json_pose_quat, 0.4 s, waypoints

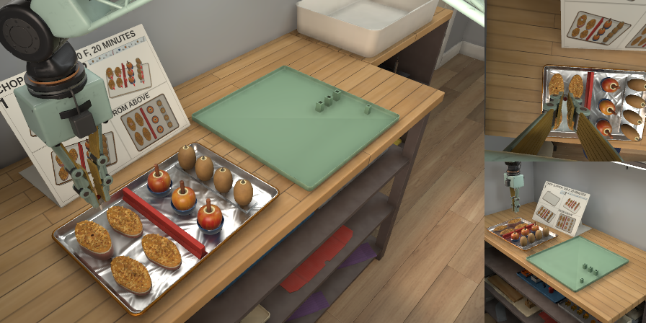R 840 589 141, -1 -1 -100, -2 -100 1, 11. Camera 211 810 728, 54 -53 -65, -71 -71 -1
{"arm": {"position": [0.840, 0.589, 0.141], "rotation": [0.007, 1.000, -0.009, -0.006], "gripper": 0.011}}

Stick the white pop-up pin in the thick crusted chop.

{"arm": {"position": [0.847, 0.622, 0.118], "rotation": [0.000, 1.000, 0.027, 0.000], "gripper": 0.007}}
